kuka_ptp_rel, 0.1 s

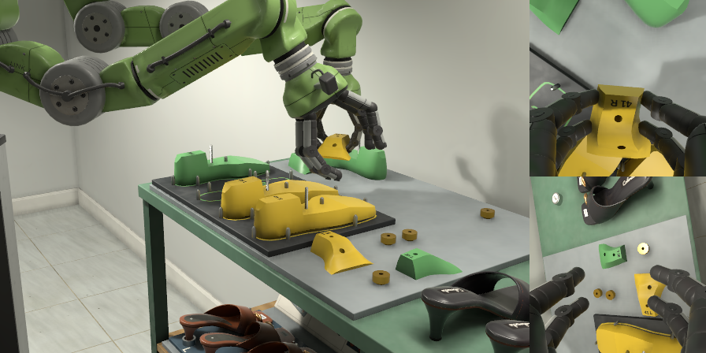R joints 8 -20 78 62 146 106 -60, 596 -269 202, 52 -8 -85, -81 -34 -47, 67, tips 18 -41 147, 18 41 146, -18 41 147, -18 -41 147. L joints -7 23 56 19 137 120 -57, 630 145 118, 2 4 -100, 92 -39 0, 38, tips 18 29 146, 18 -25 146, -18 -34 146, -18 30 146. Torso joints 789. Base. Camera 437 -1255 474, 3 96 -29, 100 -3 0

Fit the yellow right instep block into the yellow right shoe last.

R: GRIP(66.3)
L: PTP_REL {A1 -1.68, A2 -0.23, A3 -0.80, A4 1.88, A5 -1.22, A6 1.91, A7 9.80}
L: GRIP(23.4)
